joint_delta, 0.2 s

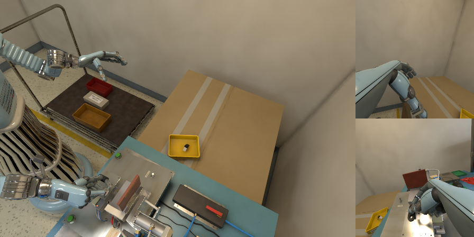R joints -3 21 46 119 46 -66 43, 445 -473 1075, 59 56 -58, 69 -73 0, 0, tips 18 75 126, 17 102 128, 6 67 77, -10 64 57, -22 62 51. L joints 31 13 -30 125 -21 -89 92, 558 36 1138, 52 -55 -65, -79 -60 -13, 108, tips 16 -23 126, 25 -155 127, 7 -155 127, -11 -156 122, -28 -156 103. Torso joints 490. Camera 569 -792 1820, 23 56 -80, 95 -29 8

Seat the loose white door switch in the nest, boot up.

R481473492509488555454500t498505498i500494498m501499497r499500501l501500500
